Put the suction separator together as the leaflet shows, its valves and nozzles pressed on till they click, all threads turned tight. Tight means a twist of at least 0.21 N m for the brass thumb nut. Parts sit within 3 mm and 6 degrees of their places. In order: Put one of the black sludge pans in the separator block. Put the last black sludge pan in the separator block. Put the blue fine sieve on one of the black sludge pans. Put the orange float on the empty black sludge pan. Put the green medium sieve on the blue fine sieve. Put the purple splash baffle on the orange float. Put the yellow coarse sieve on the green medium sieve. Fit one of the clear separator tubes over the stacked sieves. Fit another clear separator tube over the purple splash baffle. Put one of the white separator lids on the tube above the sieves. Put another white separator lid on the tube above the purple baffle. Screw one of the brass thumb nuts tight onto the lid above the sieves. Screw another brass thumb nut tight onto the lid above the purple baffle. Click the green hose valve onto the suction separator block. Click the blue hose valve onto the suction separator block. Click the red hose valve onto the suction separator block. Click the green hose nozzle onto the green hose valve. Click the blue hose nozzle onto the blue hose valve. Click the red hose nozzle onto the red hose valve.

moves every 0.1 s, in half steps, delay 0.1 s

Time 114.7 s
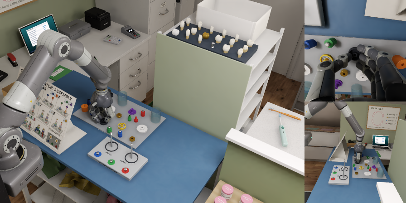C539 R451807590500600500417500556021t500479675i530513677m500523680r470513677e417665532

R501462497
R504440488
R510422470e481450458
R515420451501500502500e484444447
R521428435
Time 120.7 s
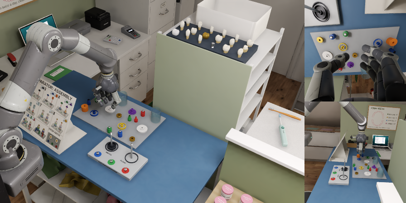C539 R459781594503600504426499567034t500470676i530527678m500527678r470527678e412656526

R486516607505508497500
R488518606502508496500
R488518606502506496500
R486516607505506497500
R487516602505508497500
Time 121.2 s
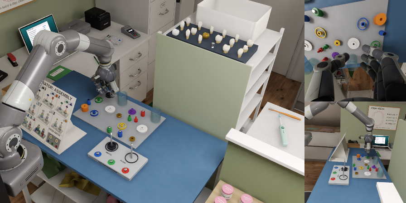C539 R456785624505600505431500572034t500470676i530527678m500527678r470527678e411675543

R488516594504506495500
R490514586502506496500
R492510568503504498500
R494508548503502498500
R499502524
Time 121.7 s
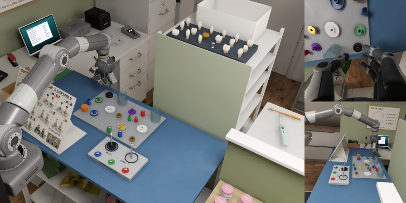C539 R452789647508599506435500576034t500470676i530527678m500527678r470527678e409697555

hold
hold
hold
hold
R500522500
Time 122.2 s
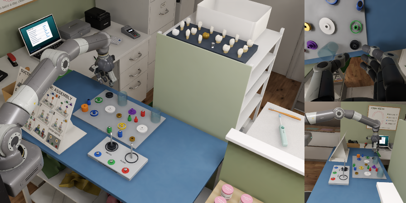C539 R452789648509599507435500576034t500470676i530527678m500527678r470527678e408698555

R502544499
R503564501
R504570502
R502562499
R500542500
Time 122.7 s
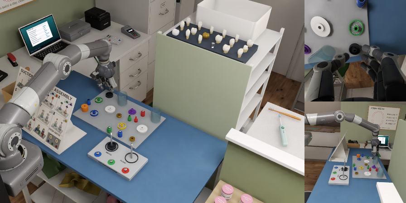C539 R453801649508599507435500576034t500470676i530527678m500527678r470527678e410706556

R500520500
hold
hold
hold
hold
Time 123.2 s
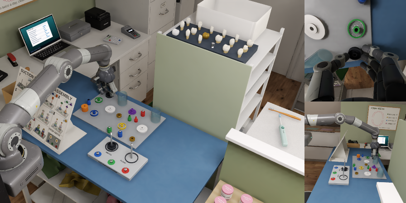C539 R453807649509599507435500576034t500470676i530527678m500527678r470527678e410709557

Rt500504500i500496500m500496500r500496500
Rt500512500i500488500m500488500r500488500
Rt500512500i500488500m500488500r500488500
Rt500508500i500493500m500493500r500493500
Rt500503498i500501499m500498498r500501499
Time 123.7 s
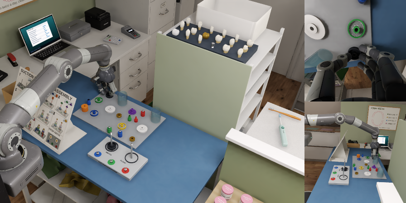C539 R453807649509599507435500576021t500477677i530517678m500521680r470517678e410709557

Rt500505497i500501499m500496498r500501499
Rt500508496i500500499m500495497r500500499
hold
R500498500
R500496500
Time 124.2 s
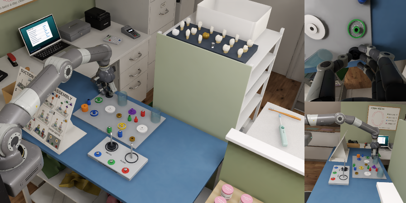C539 R453807649509599507435500576022t500479675i530517677m500524679r470517677e410709557

R500490500
R501470494
R503448486
R510430466
R518424442501498502500
